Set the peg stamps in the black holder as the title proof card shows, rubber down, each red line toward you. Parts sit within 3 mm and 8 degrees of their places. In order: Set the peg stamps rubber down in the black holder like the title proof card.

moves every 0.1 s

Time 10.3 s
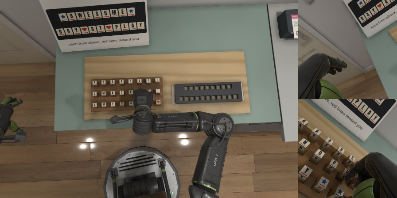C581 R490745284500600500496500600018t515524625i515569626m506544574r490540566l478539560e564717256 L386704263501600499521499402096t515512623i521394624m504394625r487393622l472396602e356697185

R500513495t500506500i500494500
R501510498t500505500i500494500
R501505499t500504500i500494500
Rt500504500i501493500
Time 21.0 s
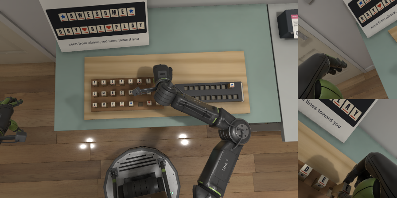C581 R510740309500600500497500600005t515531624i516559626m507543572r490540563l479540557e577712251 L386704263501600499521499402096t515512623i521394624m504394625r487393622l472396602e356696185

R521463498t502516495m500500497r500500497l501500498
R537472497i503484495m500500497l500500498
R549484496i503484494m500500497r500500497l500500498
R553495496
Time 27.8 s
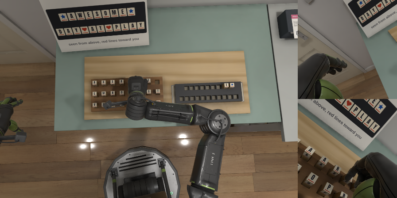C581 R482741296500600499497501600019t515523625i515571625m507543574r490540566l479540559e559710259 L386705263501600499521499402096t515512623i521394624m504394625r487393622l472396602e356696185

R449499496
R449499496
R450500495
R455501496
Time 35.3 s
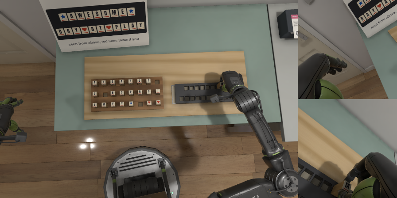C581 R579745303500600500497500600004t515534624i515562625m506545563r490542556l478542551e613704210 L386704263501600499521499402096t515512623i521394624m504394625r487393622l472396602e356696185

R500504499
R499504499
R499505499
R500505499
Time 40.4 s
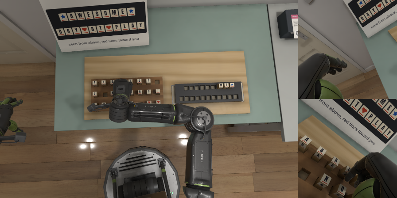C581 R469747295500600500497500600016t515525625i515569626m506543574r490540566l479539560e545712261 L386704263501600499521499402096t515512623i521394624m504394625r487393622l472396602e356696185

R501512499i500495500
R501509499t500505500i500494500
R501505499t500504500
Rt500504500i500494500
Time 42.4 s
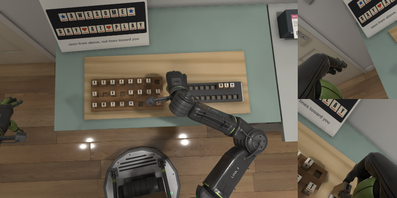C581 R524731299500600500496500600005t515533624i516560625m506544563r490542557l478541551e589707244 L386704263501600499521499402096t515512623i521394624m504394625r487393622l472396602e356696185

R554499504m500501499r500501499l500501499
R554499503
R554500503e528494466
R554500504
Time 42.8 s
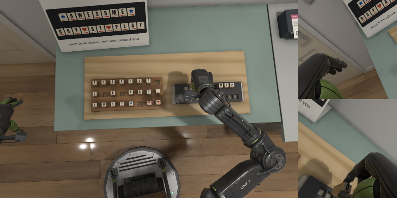C581 R549731301500600500496500600005t515533624i516560625m507545563r490542556l478542550e603706229 L386704263501600499521499402096t515512623i521394624m504394625r487393622l472396602e356696185

R554502504
R552507503
R544514502
R534520501
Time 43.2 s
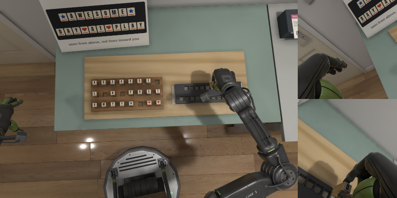C581 R570736302500600500496500600005t515533624i516560625m507545563r490542556l478542550e610704217 L386704263501600499521499402096t515512623i521394624m504394625r487393622l472396602e356696185

R519520500
R507516500
R501508499
R500502499
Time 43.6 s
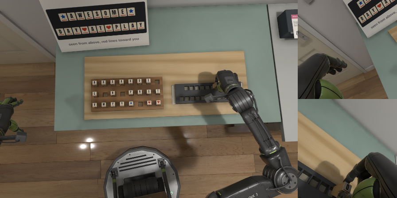C581 R573742302500600500496500600005t515533624i516560625m507545563r490542556l478542550e612705213 L386704263501600499521499402096t515512623i521394624m504394625r487393622l472396602e356696185

hold
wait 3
R499498499
R498498499
hold
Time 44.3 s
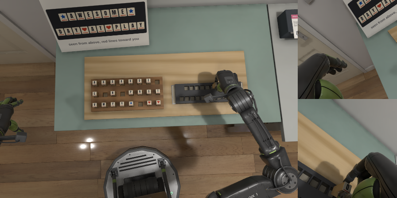C581 R573742302500600500497500600005t515533624i516560625m507545563r490542556l478542550e612705213 L386704263501600499521499402096t515512623i521394624m504394625r487393622l472396602e356696185

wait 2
R499500499
R499503499
R500505499
R500504499
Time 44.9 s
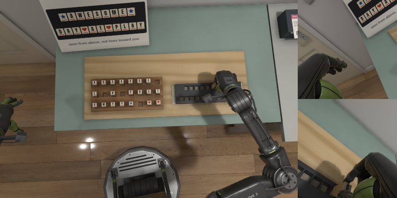C581 R573743302500600500496500600005t515533624i516560625m507545563r490542556l478542550e612705213 L386704263501600499521499402096t515512623i521394624m504394625r487393622l472396602e356696185

R500504499
R500504499
R500504499
R499505499
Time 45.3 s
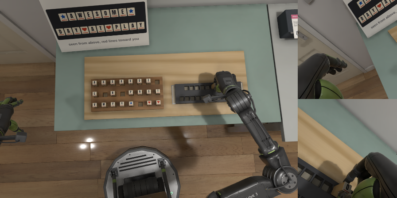C581 R573745302500600500497500600005t515533624i516560625m507545563r490542556l478542550e612705213 L386704263501600499521499402096t515512623i521394624m504394625r487393622l472396602e356696185

R499505499
R500504499
R500504499
R500504499
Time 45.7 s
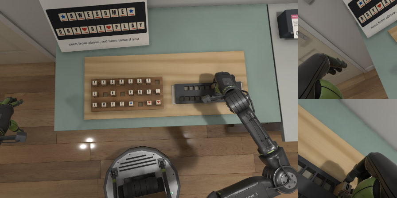C581 R573748302500600500497500600005t515533624i516560625m507545563r490542556l478542550e612705212 L386704263501600499521499402096t515512623i521394624m504394625r487393622l472396602e356696185

R500503499
hold
hold
Rt501509498i501492498
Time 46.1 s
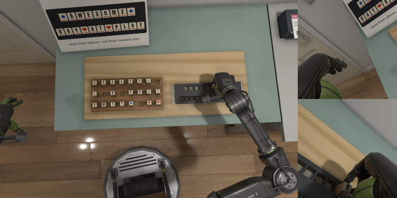C581 R573749302500600500497500600005t515533624i516560625m507545563r490542556l478542550e612706212 L386704263501600499521499402096t515512623i521394624m504394625r487393622l472396602e356696185

R499500500t500502500i500499500
Rt500498500i500502500
Rt500496500i500503500
R500499499t500492499i499508499m500500502r500499502l500499501
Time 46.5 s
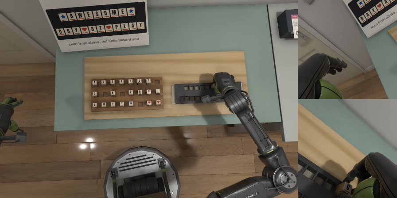C581 R573749303500600500497500600009t515530625i515562626m507545563r490542556l478542550e612706213 L386704263501600499521499402096t515512623i521394624m504394625r487393622l472396602e356696185

R500496499t500491500i499509500r500497503l501497503
R500490499t500494500m500499507r500498506l500499504
R497484499t500498500i500503500m500499504l501499503
R484481498m500500506r500500503l501500506
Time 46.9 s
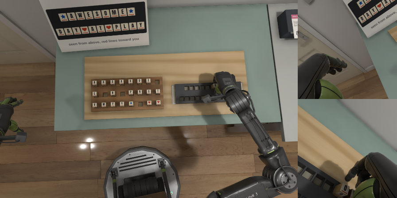C581 R572746302500600500497500600020t515522624i515571626m507544568r490540561l478540554e612705213 L386704263501600499521499402096t515512623i521394624m504394625r487393622l472396602e356696185

R469481497r500500502l501499504
R458488496m500501504r500500502l500500504
R452494495m500500502r500500502l500500502e487503525
R450498495m500500502r500500502
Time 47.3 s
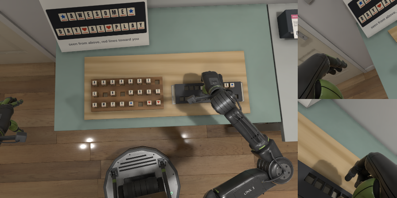C581 R555741301500600500497500600020t515523624i515571625m507544572r490540564l479539559e607707222 L386704263501600499521499402096t515512623i521394624m504394625r487393622l472396602e356696185

R450499495r500500502
R450499495m500500502
R450498495
R449499494
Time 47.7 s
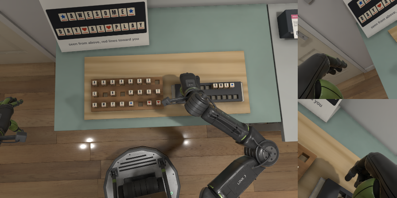C581 R533741299500600500497500600020t515523624i515571625m507544574r490540566l479539560e597710235 L386704263501600499521499402096t515512623i521394624m504394625r487393622l472396602e356696185

R450499494e468502531
R450499494
R452499495
R457502495
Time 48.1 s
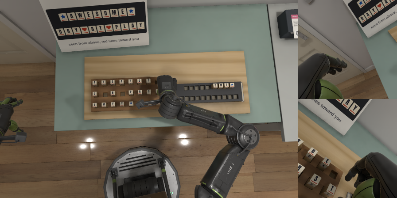C581 R510741297500600500497500600020t515523624i515571625m507544574r490540566l479539560e582711249 L386704263501600499521499402096t515512623i521394624m504394625r487393622l472396602e356696185

R465505496
R477507497
R490508498
R497505498
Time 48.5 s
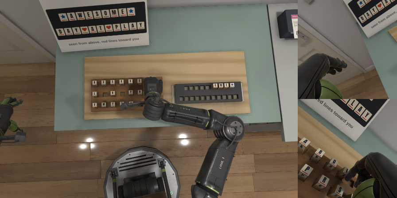C581 R499744296500600500497500600020t515523624i515571625m507544574r490540566l479539560e573714254 L386704263501600499521499402096t515512623i521394624m504394625r487393622l472396602e356696185

hold
R501500499501500500500
hold
hold
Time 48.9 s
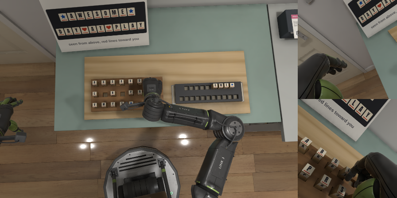C581 R499745296500600500497500600020t515523624i515571625m507544574r490540566l479539560e572714253 L386704263501600499521499402096t515512623i521394624m504394625r487393622l472396602e356696185

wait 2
R502499500
hold
R502499499
hold
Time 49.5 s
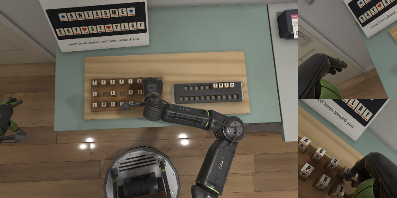C581 R500745296500600500497500600020t515523624i515571625m507544574r490540566l479539560e573714253 L386704263501600499521499402096t515512623i521394624m504394625r487393622l472396602e356696185

hold
hold
R500505499t500505500i500495500
R500511499499500501500
R500512499i500495500
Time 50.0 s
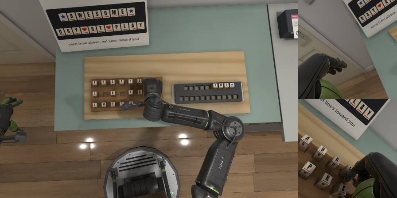C581 R499747296500600500497500600015t515526624i515568625m507544574r490540566l479539560e573715253 L386704263501600499521499402096t515512623i521394624m504394625r487393622l472396602e356696185

R501509500500500500500t500504500i500495500
R501505499t500504500i500495500
R501501499t500504500i500495500
Rt500504500i500495500
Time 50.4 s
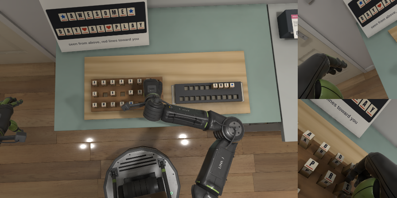C581 R499750296500600499497501600008t515530624i515563626m507544574r490540566l479539560e573717253 L386704263501600499521499402096t515512623i521394624m504394625r487393622l472396602e356696185

R501498499t500504500i501495500
R501491500t501503499i501496499e501493501
R501482500t501508498i501492497m500500497r500501498l500500498
R503469500t501513496i502487495r500500497
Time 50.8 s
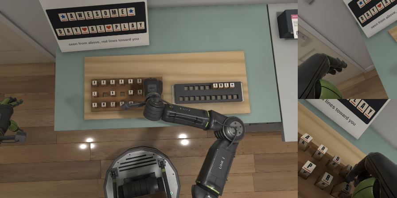C581 R500747296500600500497500600006t515531624i516561626m507544574r490540565l479539559e573714253 L386704263501600499521499402096t515512623i521394624m504394625r487393622l472396602e356696185

R507459500t501514495i502487495m500500497l501500497
R523462501t501515495i502487495m500500497r500500497
R540473503m500500497r500500497l501501497
R551486504i502486496m500500497r500500497
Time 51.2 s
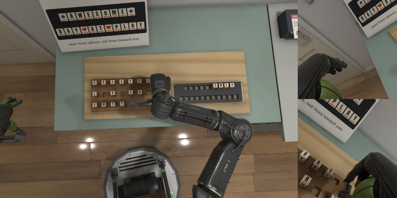C581 R509732297500600500497500600005t515532624i516560625m507544570r490540561l479539556e579708250 L386705263501600499521499402096t515512623i521394624m504394625r487393622l472396602e356696185

R555495504m500500497r500500497l500500498e539496472
R555500504m500500497r500500497l500500498e539496468
R555499505
R554499505t502514496m500500497r499501498l500501498
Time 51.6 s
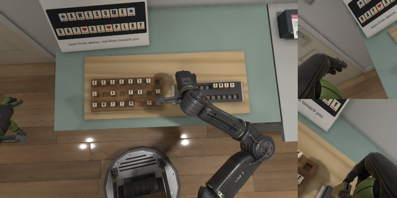C581 R533731299499600500496500600005t515532624i515560626m507544566r491540558l479540553e596707237 L386704263501600499521499402096t515512623i521394624m504394625r487393622l472396602e356696185

R555501504
R555503504
R552507504m500501498r500501499l500501499
R544514503
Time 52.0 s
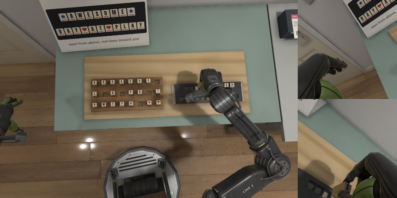C581 R557733301500600500496500600005t515532624i515560626m507545564r490541557l478541552e607706222 L386704263501600499521499402096t515512623i521394624m504394625r487393622l472396602e356696185

R533520502
R520520501r500502499
R508515500
R501508499
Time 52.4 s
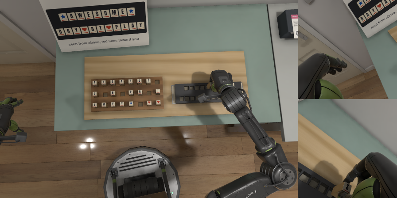C581 R567741302500600500496500600006t515532624i515560626m507545563r490543556l478542551e610706216 L386704263501600499521499402096t515512623i521394624m504394625r487393622l472396602e356696185

R499502499
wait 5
R499498499
hold
R499499499
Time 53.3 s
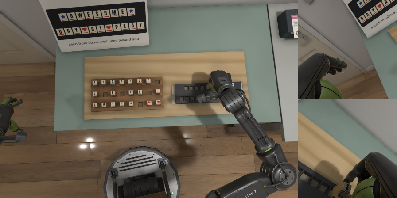C581 R567742302500600500497500600006t515532624i515560626m507545563r490543556l478542551e610706216 L386704263501600499521499402096t515512623i521394624m504394625r487393622l472396602e356696185

hold
hold
R500500499
R500502500
R500504500
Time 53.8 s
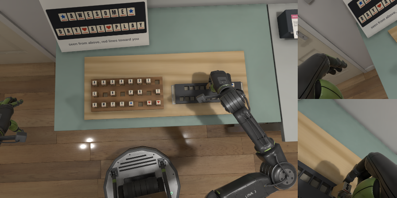C581 R567743302500600500497500600006t515532624i515560626m507545563r490543556l478542551e610706216 L386704263501600499521499402096t515512623i521394624m504394625r487393622l472396602e356696185

R500505499
R500504499
R500504499
R500504499
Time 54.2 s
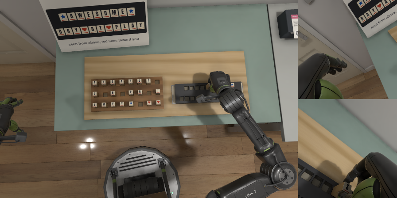C581 R567745302500600500497500600006t515532624i515560626m507545563r490543556l478542551e610707216 L386704263501600499521499402096t515512623i521394624m504394625r487393622l472396602e356696185

R500504499
R500504499
R500505499
R500505499
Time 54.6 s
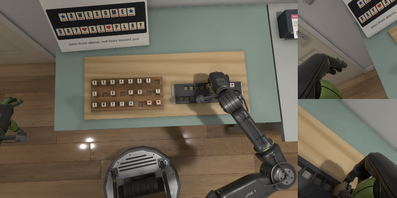C581 R567748302500600500497500600006t515532624i515560626m507545563r490543556l478542551e610707215 L386704263501600499521499402096t515512623i521394624m504394625r487393622l472396602e356696185

R500504499
R499502499
hold
hold
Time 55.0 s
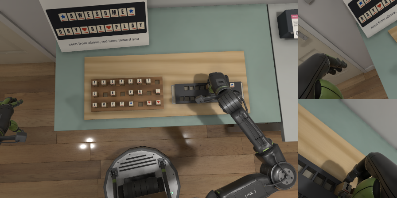C581 R567749302500600500497500600006t515532624i515560626m507545563r490543556l478542551e611707215 L386704263501600499521499402096t515512623i521394624m504394625r487393622l472396602e356696185

hold
R500500500t501508498i501492497
R500501500t500501500i500499500
Rt500498500i500502500
Rt500496500i499504500
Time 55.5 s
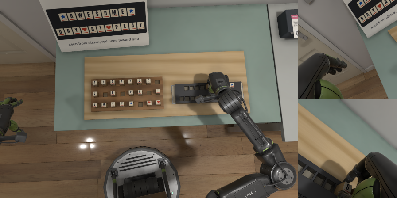C581 R567749303500600500497500600008t515531624i515561626m507545563r490543556l478542551e610707215 L386704263501600499521499402096t515512623i521394624m504394625r487393622l472396602e356696185

R500498499t500491500i499510500m500500502r500499502l500499501
R500495499t500491500i499510500m500498504r500498504l501498503
R499489499t500495500i500506500m499498508r500497505l501498506
R496484500m499500506r500499506
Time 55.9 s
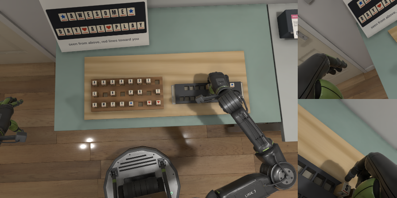C581 R566747302500600500497500600020t515522624i514571626m507544567r490541559l479540554e610707216 L386704263501600499521499402096t515512623i521394624m504394625r487393622l472396602e356696185

R481481501m500500503r500499503
R465482502m500500502r500500502l500500502e489501522
R454488504m500500502r500500502l500500502e482504531
R449495504m500500502e478506534
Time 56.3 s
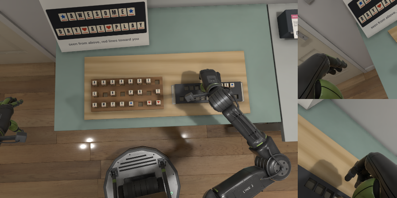C581 R553741304500600500497500600020t515522624i515571626m506543571r490540563l479539558e605708225 L386704263501600499521499402096t515512623i521394624m504394625r487393622l472396602e356696185

R446499504m500500502r500500502
R447498504m500500502r500500502
R447498504
R446499503
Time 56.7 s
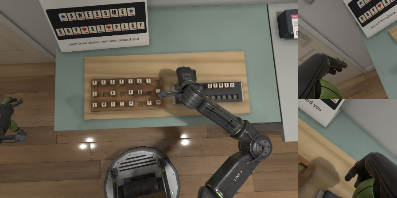C581 R529741306500600500497500600020t515522624i515571626m506543573r490540566l479539559e592711240 L386704263501600499521499402096t515512623i521394624m504394625r487393622l472396602e356696185

R447499503
R448499504501500500500e459501528
R452502503e462499523
R461505502
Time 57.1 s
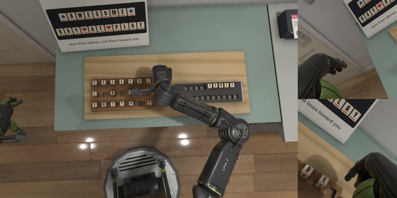C581 R506741308500600500497500600020t515522624i515571626m506543574r490540566l479539559e575712253 L386704263501600499521499402096t515512623i521394624m504394625r487393622l472396602e356696185

R475507501
R488508500
R496506500
hold
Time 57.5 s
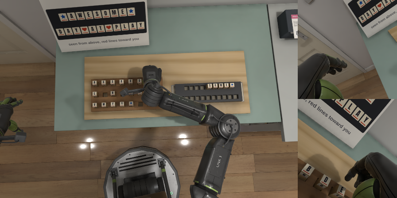C581 R499745309500600500497500600020t515522624i515571626m506543574r490540566l479539559e569713255 L386704263501600499521499402096t515512623i521394624m504394625r487393622l472396602e356696185

hold
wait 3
R502499499
hold
hold
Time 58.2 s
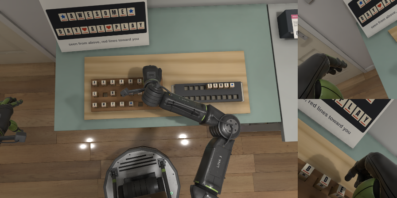C581 R499745309500600500497500600020t515522624i515571626m506543574r490540566l479539559e569714255 L386704263501600499521499402096t515512623i521394624m504394625r487393622l472396602e356696185

hold
R501505499t500505500i500493500
R501511499
R501512499t500505500i500493499
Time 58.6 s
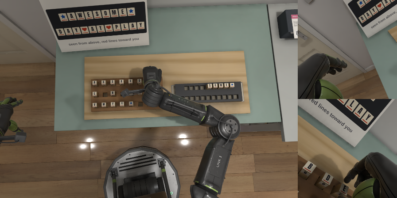C581 R499748309500600500497500600013t515527624i515566626m506543574r490540566l479539559e569715255 L386704263501600499521499402096t515512623i521394624m504394625r487393622l472396602e356696185

R501509499t500504500i500493499
R501504499t500504500i500494500
R501501499t500504500
Rt500504500i500497500
